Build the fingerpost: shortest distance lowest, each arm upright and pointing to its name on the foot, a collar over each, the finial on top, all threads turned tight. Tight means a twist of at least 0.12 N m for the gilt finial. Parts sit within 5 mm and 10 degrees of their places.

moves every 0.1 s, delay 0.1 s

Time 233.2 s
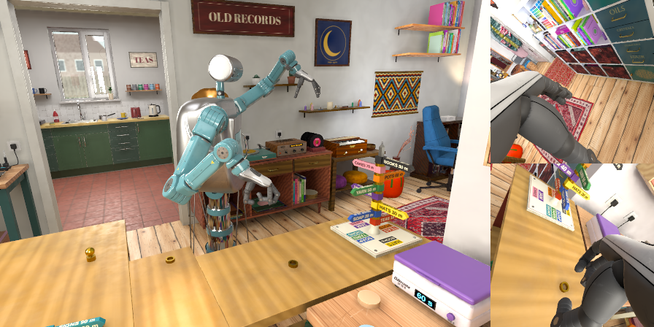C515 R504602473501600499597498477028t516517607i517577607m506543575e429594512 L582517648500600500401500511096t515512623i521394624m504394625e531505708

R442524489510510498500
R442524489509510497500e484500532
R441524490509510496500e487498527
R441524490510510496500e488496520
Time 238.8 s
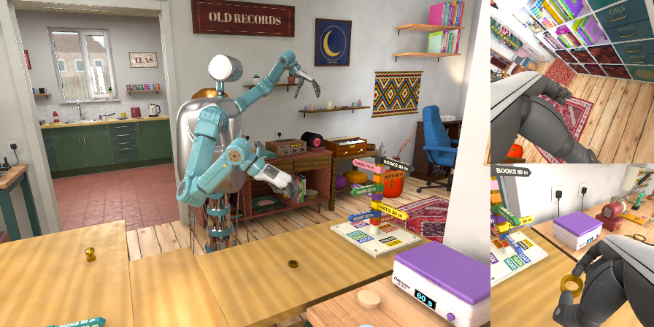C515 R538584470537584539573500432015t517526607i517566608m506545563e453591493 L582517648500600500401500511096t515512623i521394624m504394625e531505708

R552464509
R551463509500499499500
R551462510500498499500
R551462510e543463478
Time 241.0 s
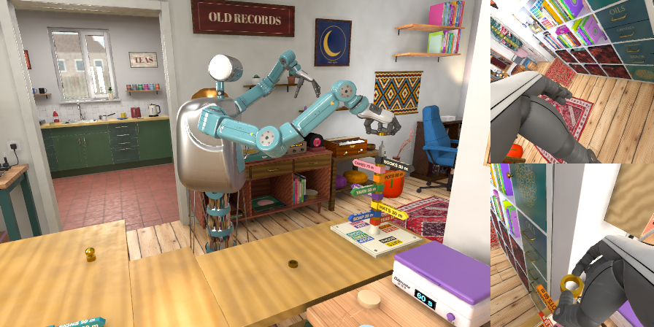C515 R616546495532584544581500441015t517526607i517566608m506545563e522549496 L582517648500600500401500511096t515512623i521394624m504394625e531505708

R500500501
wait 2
R501506497
R501512494
R500517495
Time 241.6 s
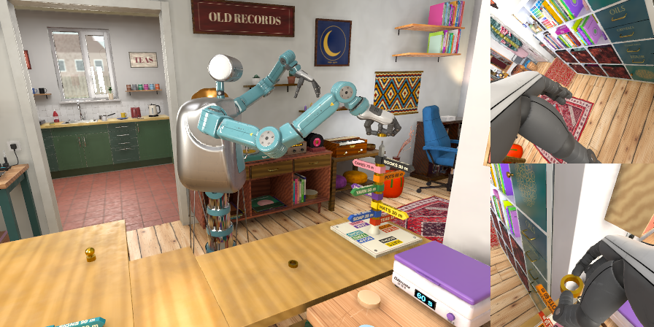C515 R616549495532584544581500441015t517526607i517566608m506545563e521550496 L582517648500600500401500511096t515512623i521394624m504394625e531505708

R500519498
R500519500
R500517500
R500518499
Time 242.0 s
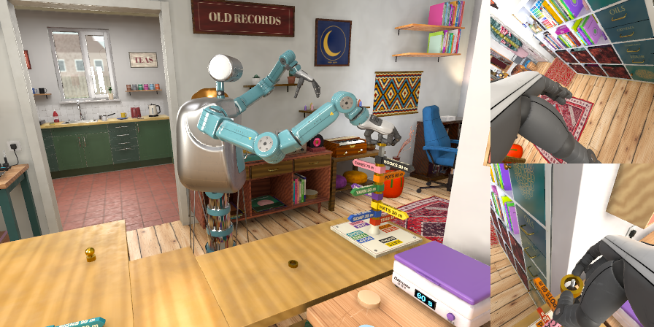C515 R617556494532584544581500441015t517526607i517566608m506545563e519555495 L582517648500600500401500511096t515512623i521394624m504394625e531505708

R500521499t500505498i501494498
R500518500t500502499i500498499
R500513501t500499500i500501500
Rt500498500
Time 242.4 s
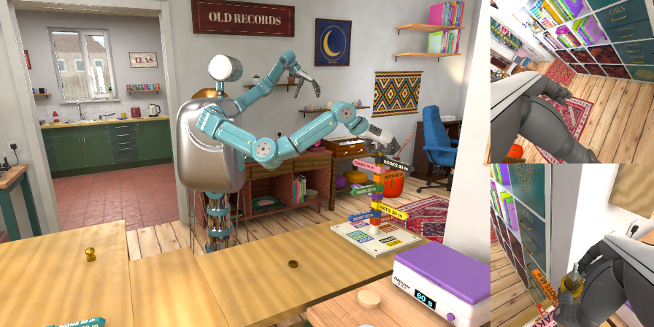C515 R617564494532584544581500441016t517526607i517567608m506545563e517559495 L582517648500600500401500511096t515512623i521394624m504394625e531505708

Rt500497500i500502500
R500497500t500497500i500502500
R500494500t499494500i499507500m500499502
R500491500t498493500i499509499m500499505
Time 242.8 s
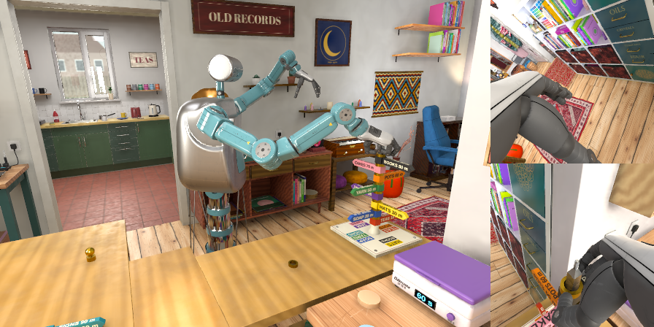C515 R617563494532584544581500441021t517522607i517570608m506545563e518559495 L582517648500600500401500511096t515512623i521394624m504394625e531505708

R500489500i499507499m500500506
R500492500t500498499m500500506
R500497500m500500506
Rm500499505
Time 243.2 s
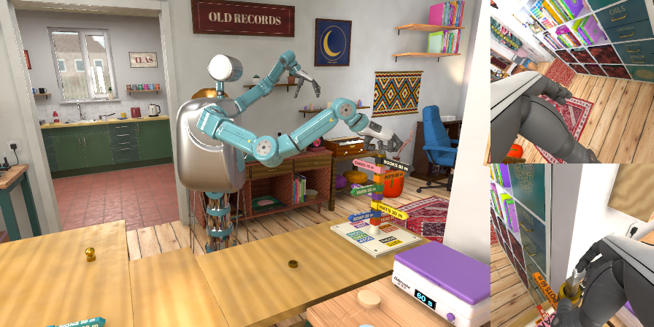C515 R617560494532584544581500441029t516517607i516577608m506544570e519557495 L582517648500600500401500511096t515512623i521394624m504394625e531505708

Rm500499504
hold
Rm500500501
Rt500499501i500501502
Rt501495508i499507510
Rt502486515i498517516
Rt499477516i499523514
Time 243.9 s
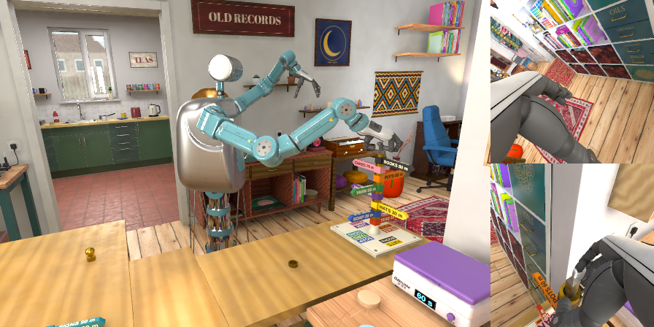C515 R617560494532584544581500441033t517515611i515581614m506543574e519557495 L582517648500600500401500511096t515512623i521394624m504394625e531505708

Rt498477509i501517507
Rt499484502
Rt499494500i501504499
Rt499496499
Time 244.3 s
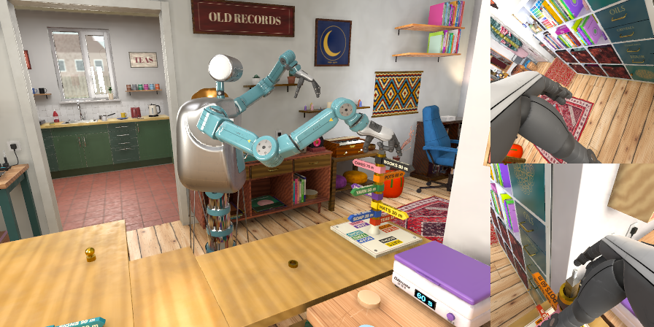C515 R617560494532584544581500441068t516490623i515602625m506543574e519557495 L582517648500600500401500511096t515512623i521394624m504394625e531505708

Ri500503499
hold
hold
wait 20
R496496496t500505501i500496501
